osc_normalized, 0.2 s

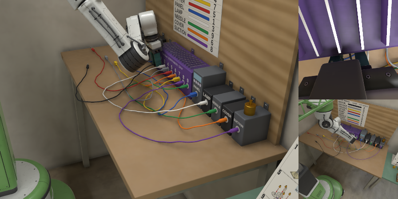R 728 122 902, 19 0 -98, 1 -100 0, 27. Base. Camera 121 -1336 1553, 32 82 -48, 93 -37 -2

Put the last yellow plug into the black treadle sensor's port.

[-0.012, 0.002, 0.034, 0.000, 0.000, 0.000, 0.42, 0.000, 0.000, 0.000]
